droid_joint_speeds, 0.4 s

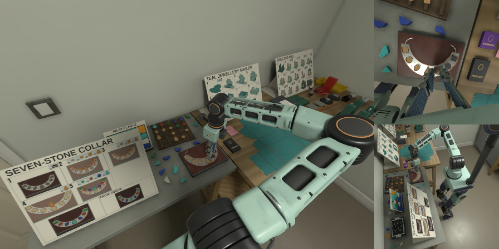R joints 95 76 84 121 -82 78 0, 365 -241 926, 2 -1 -100, 42 -91 1, 17. Torso joints 415. Base. Head -29 43. Camera -8 95 1557, 64 -35 -68, -48 -88 0

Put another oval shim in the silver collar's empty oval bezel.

[0.10, 0.00, -0.04, 0.05, -0.03, -0.03, -0.13, 0.88, 0.000, 0.000, 0.000, 0.000, 0.00, 0.00]
